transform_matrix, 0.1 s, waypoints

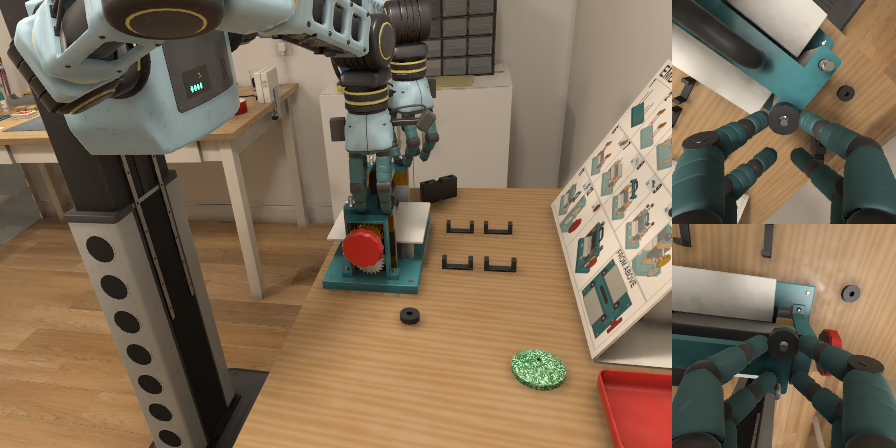R 402 -92 942, -1 0 -100, 13 -99 0, 23, tips 19 -20 131, 19 19 131, -19 15 130, -19 -15 130. L 435 93 942, -1 0 -100, -58 81 0, 22, tips 19 19 131, 19 -20 131, -19 -14 130, -19 14 130. Base. Camera 546 -757 1257, -26 85 -46, 96 24 -10
right matrix: 0.992 0.129 -0.005 0.402 0.129 -0.992 0.000 -0.092 -0.005 -0.001 -1.000 0.942; gripper: 0.023; thumb: 0.019 -0.020 0.131; index: 0.019 0.019 0.131; middle: -0.019 0.015 0.130; ring: -0.019 -0.015 0.130
left matrix: -0.812 -0.583 -0.006 0.435 -0.583 0.812 -0.001 0.093 0.005 0.002 -1.000 0.942; gripper: 0.022; thumb: 0.019 0.019 0.131; index: 0.019 -0.020 0.131; middle: -0.019 -0.014 0.130; ring: -0.019 0.014 0.130
base: 0.000 0.000 0.000

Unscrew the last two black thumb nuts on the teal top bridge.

right matrix: 0.930 0.369 0.003 0.404 0.369 -0.930 0.001 -0.096 0.004 0.000 -1.000 0.942; gripper: 0.004; thumb: 0.019 0.010 0.115; index: 0.019 -0.023 0.104; middle: -0.019 -0.021 0.105; ring: -0.019 0.021 0.105
left matrix: -0.648 -0.762 -0.001 0.431 -0.762 0.648 -0.009 0.095 0.008 -0.005 -1.000 0.942; gripper: 0.006; thumb: 0.018 -0.010 0.115; index: 0.019 0.023 0.103; middle: -0.019 0.022 0.105; ring: -0.019 -0.022 0.105
base: 0.000 0.000 -0.001
